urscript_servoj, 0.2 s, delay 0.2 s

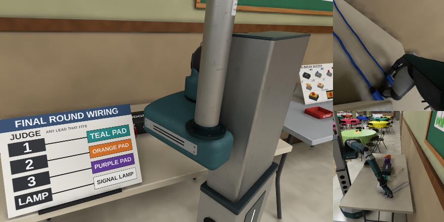R joints 60 85 55 3 -6, 423 -610 -4, -6 -4 -100, 57 -82 0, 11, tips 17 28 107, 18 65 107, 6 43 74. Torso joints 738. Base. Camera -287 526 583, 64 -65 -41, -70 -71 4
servoj([1.0502, 1.4847, 0.9632, 0.0448, -0.1124])
rq_move(225)
set_thumb([0.017, 0.028, 0.107])
set_index([0.018, 0.065, 0.107])
set_middle([0.006, 0.043, 0.074])
set_torso([0.738])
set_base([0.000, 0.000, 0.0000])

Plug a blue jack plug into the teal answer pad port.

servoj([1.0502, 1.4915, 0.9559, 0.0448, -0.1122])
rq_move(239)
set_thumb([0.017, 0.032, 0.106])
set_index([0.018, 0.061, 0.108])
set_middle([0.006, 0.044, 0.073])
set_base([0.000, 0.000, -0.0002])
